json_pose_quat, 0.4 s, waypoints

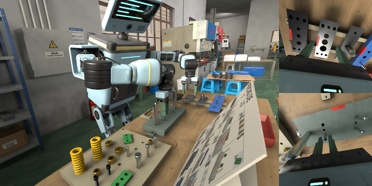R 442 -87 75, 1 -1 -100, -9 100 -1, 19. L 400 317 67, 0 0 -100, 100 10 0, 72. Base. Camera 784 -653 377, -64 71 -28, 75 66 -6
{"right": {"position": [0.442, -0.087, 0.075], "rotation": [0.003, -0.044, 0.999, -0.003], "gripper": 0.019}, "left": {"position": [0.400, 0.317, 0.067], "rotation": [0.001, 0.671, 0.742, 0.001], "gripper": 0.072}, "base": [0.000, 0.000, 0.000]}

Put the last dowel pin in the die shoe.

{"right": {"position": [0.442, -0.093, 0.130]}}
